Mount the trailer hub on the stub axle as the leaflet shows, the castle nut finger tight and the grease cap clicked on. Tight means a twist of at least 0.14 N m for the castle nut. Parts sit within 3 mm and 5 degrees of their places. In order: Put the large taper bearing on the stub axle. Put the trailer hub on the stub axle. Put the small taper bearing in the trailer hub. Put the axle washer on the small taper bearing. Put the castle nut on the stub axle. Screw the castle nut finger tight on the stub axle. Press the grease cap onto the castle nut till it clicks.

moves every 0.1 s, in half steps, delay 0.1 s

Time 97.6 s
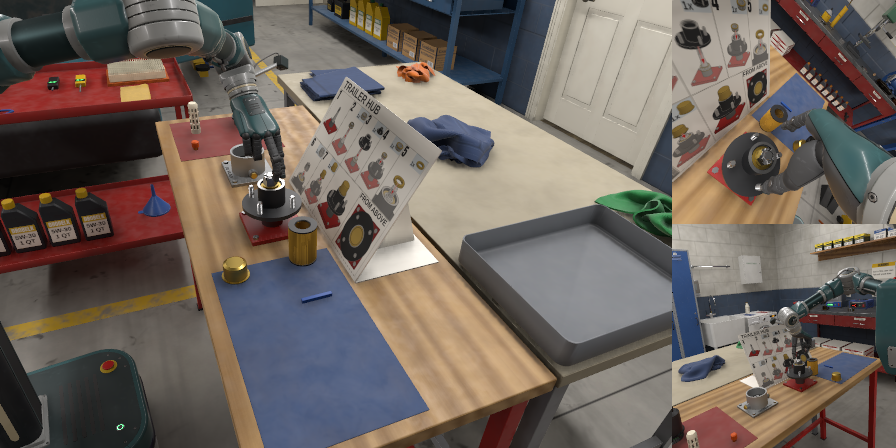C535 R468619473505600503551500414078t515502625i524593627m506597625r490540566l479539559e443536417

R466510443511524477500t500502499i500494499m500495500
R465518442510526476500t500502500i500497500m500495500
R464526444508526474500t500501500i500501500m500499500
R466532446508526474500t500507500i500499500m500497500
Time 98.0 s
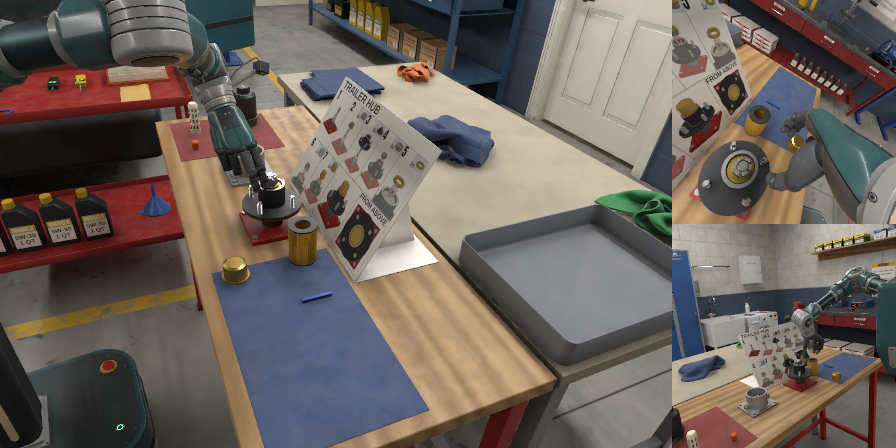C535 R462621460524597509535500406067t515507624i524588626m506589625r490540566l479539559e443538407

R466536450507524475500t500501500
R467538452506526474500t500503500i500498500m500497500
R470540452504526472500t500497500i500498500m500499500
R470542452503526473500
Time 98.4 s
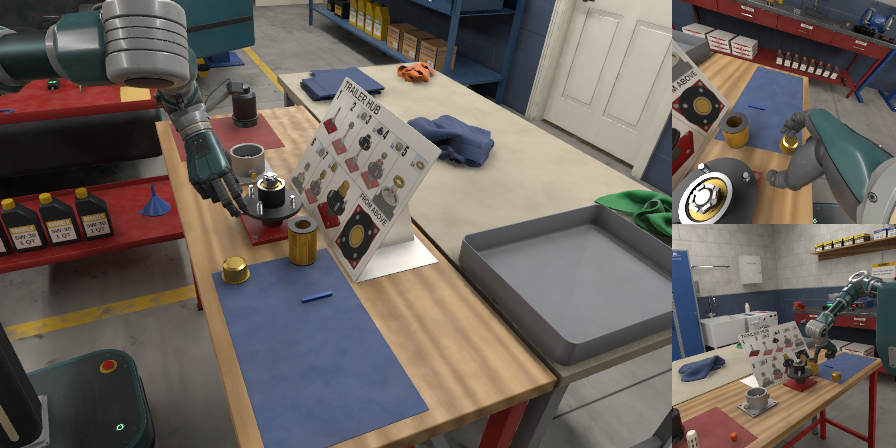C535 R457629449544590507516500401061t515510624i524588626m506586625r490540566l479539559e443545404

R469542454501526474500
R469542458501524474500
R474538464501522477500
R480530470499518481500
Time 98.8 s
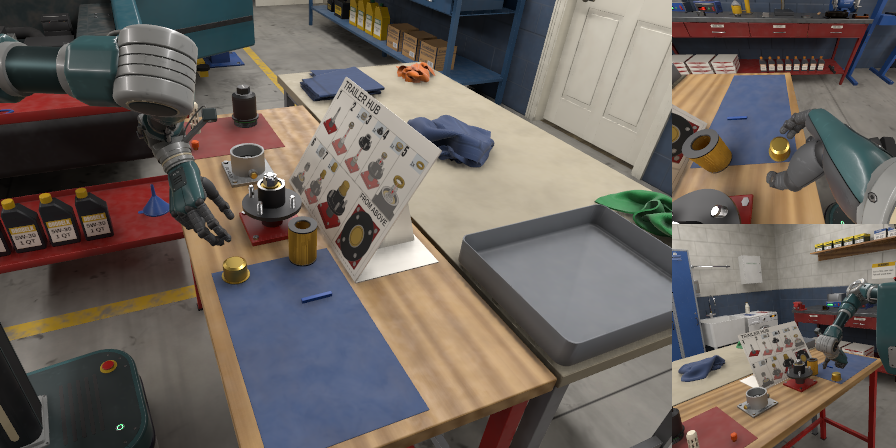C535 R451638439561579499498500400063t515508624i524586626m506586625r490540566l479539559e444555406

R487520479498512487500
R490510490500506493500
R492504496
R496500498
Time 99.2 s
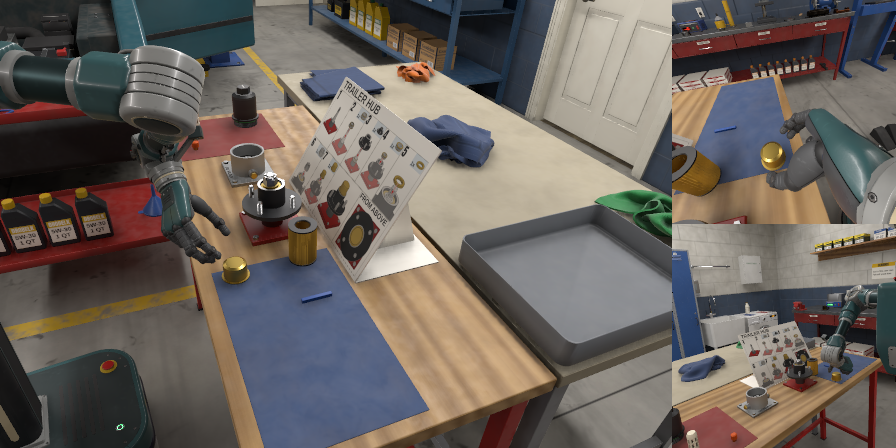C535 R449642434567574494491501400063t515508624i524586626m506586625r490540566l479539559e444559407

hold
hold
hold
R511506495
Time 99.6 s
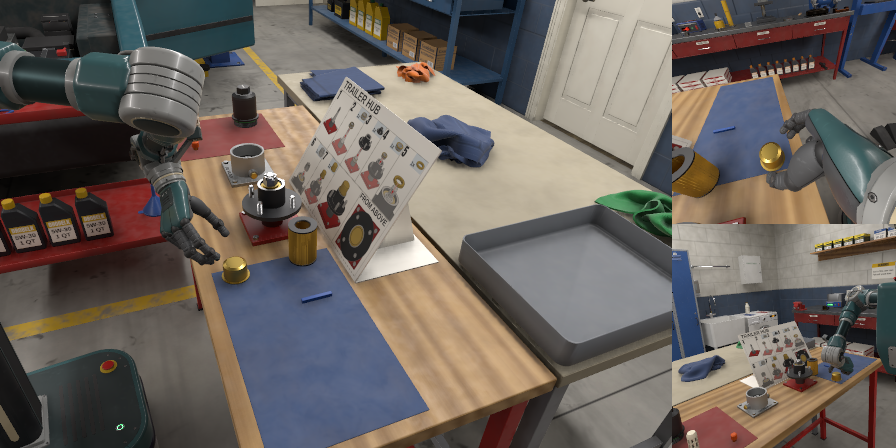C535 R449642434567574494491501400063t515508624i524586626m506586625r490540566l479539559e444558406

R525516487
R528526484
R523532488498500501500
R514534495
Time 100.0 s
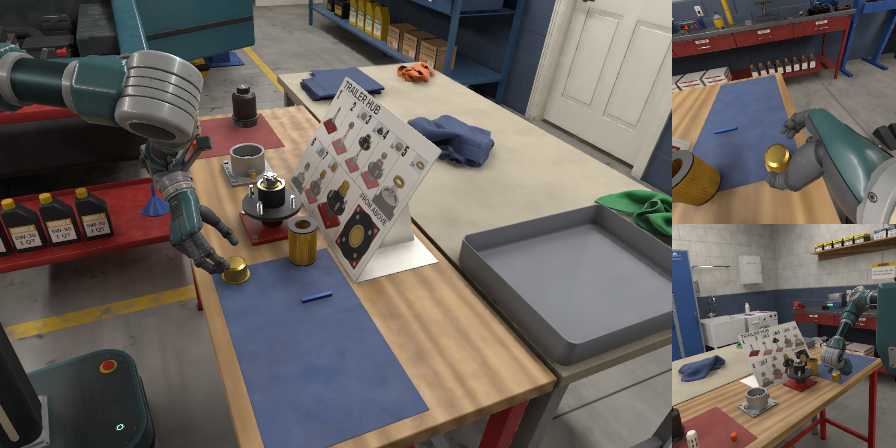C535 R455647431566574494490500400063t515508624i524586626m506586625r490540566l479539559e444560404

R504532499t500503500i500498500m500497500
R500526500t500508500i500492500m500492500
R500518500t500512500i500489500m500488500
Rt500511500i500488500m500488500
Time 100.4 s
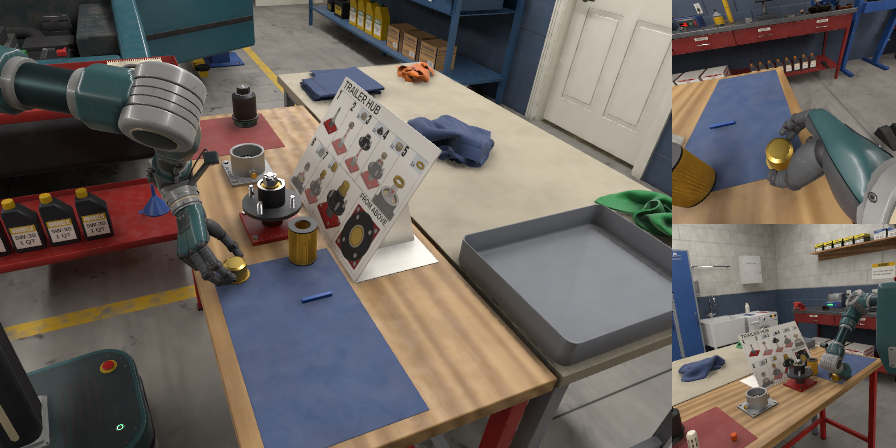C535 R456653431566575494491500400048t515515624i524579626m506578626r490540566l479539559e444564406

R498502501t500502500i500499500m500499500
Rt501510498i500497499m500496498r500500498l500501499
Rt501521495i499492498m500491496r500500497l501500497
Rt502526493i499487497m499487496r500500497l501500497
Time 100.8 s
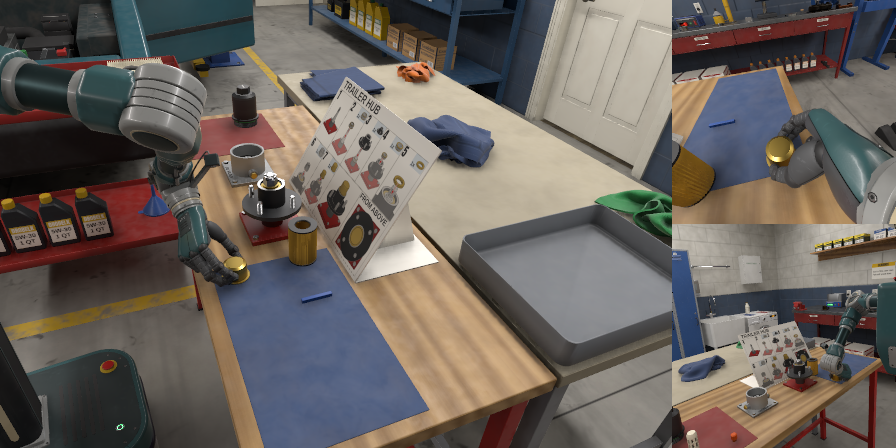C535 R457654431566575494491500400040t516520624i524575625m506576625r490540564l479539558e444564406

Rm499486496r500500497l501501497
R497496500t501526493i498485497m499483495r500500497l501500497
R497486500r500500497l500500498
R497472502i499486497r500500497l500500498
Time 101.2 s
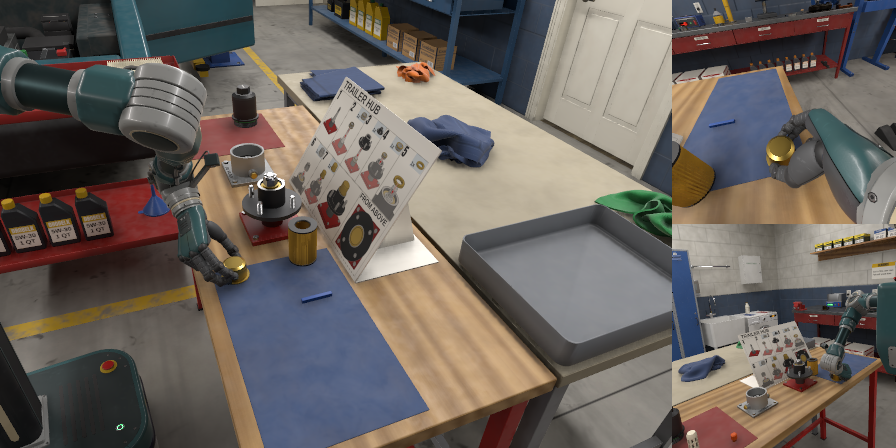C535 R456653431566575494491500400039t516520624i523574625m506575625r490540560l479539554e444563406

R499456508499494498500t501527492m500484495r500501497l500500498
R502442516499486498500
R508426531500480500500l500501498
R513416545500478500500r499501499e498436501
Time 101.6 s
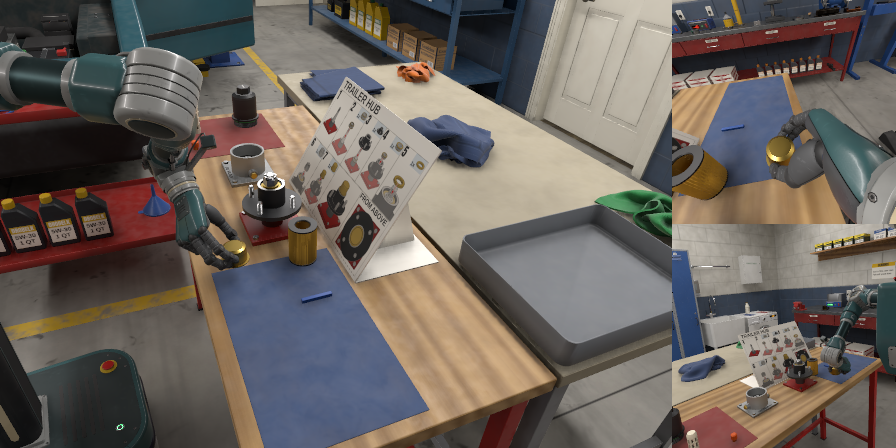C535 R458641435567575500500500400039t516520624i524574625m506575625r490541558l479540552e444555403

R518416559500476500500
R521422569500474500500
R521430576499474498500t500527492r500501499l500501499
R525438581500476497500
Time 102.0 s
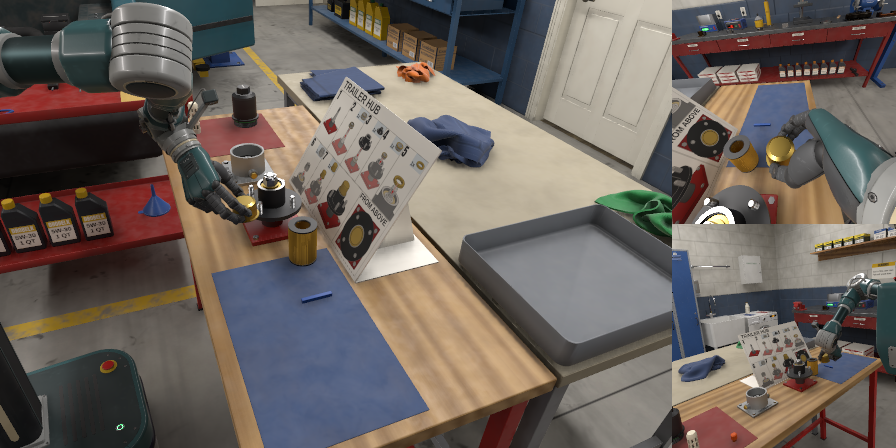C535 R462624450565575512518500402039t516520624i524574625m506575625r490542557l478541551e443543407

R528452589502476499500
R529466590500476500500
R525486581500478500500
R520500567500482500500
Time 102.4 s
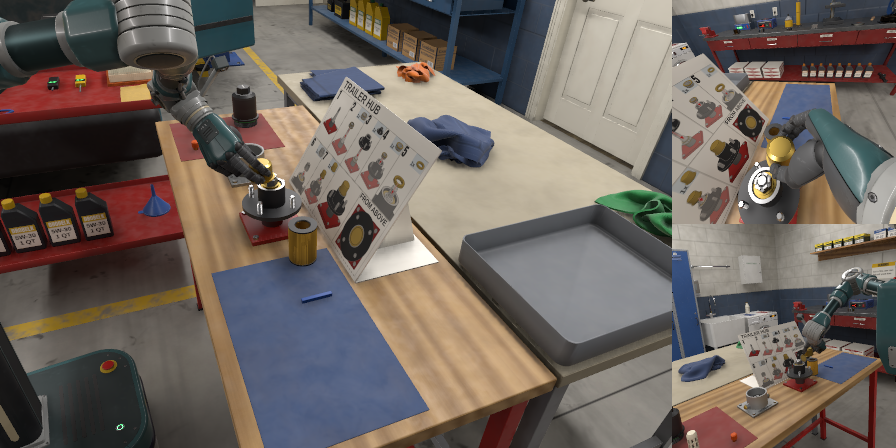C535 R468617469562575523535500406039t515520624i524574625m506575625r490542556l478541551e443538416

R512508543502486499500
R505508524502492499500
R499504508
hold
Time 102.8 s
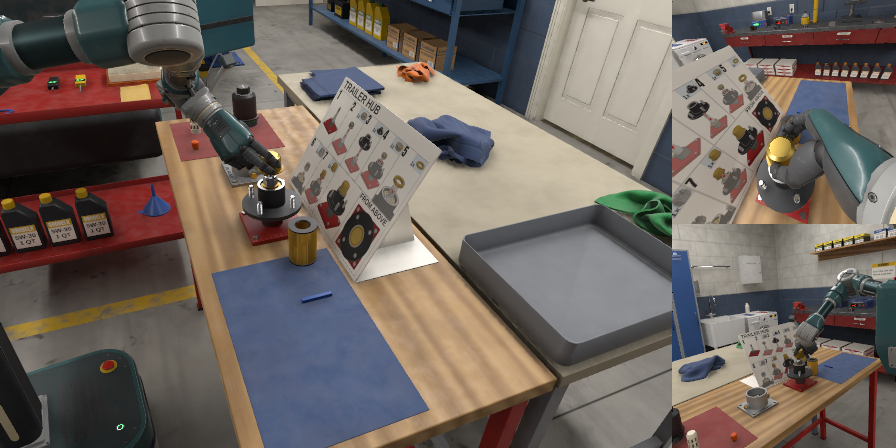C535 R470618475561575527541500409039t515520624i524574625m506575625r490542556l478541551e443539420

hold
hold
R498498501
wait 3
R498508504497500502500
R498520507494500505500
R496528505
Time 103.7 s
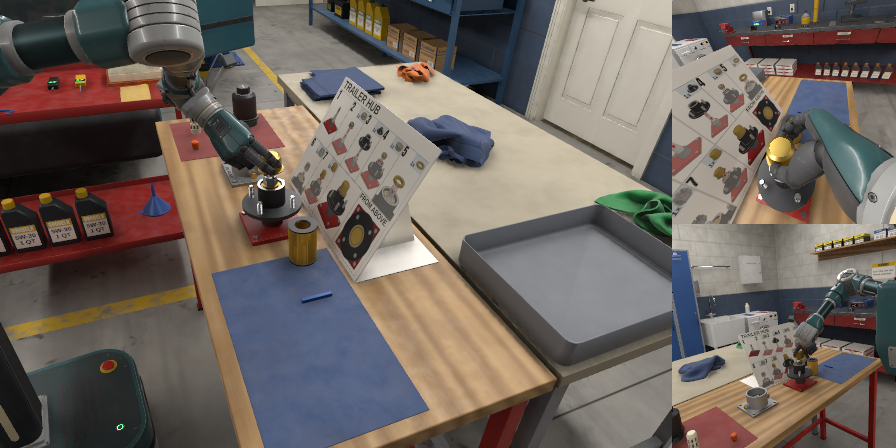C535 R470620476560576526541499409039t515520624i524574625m506575625r490542556l478541551e443540421

R497532502498500501500
R497528500
R496520501
R496516501
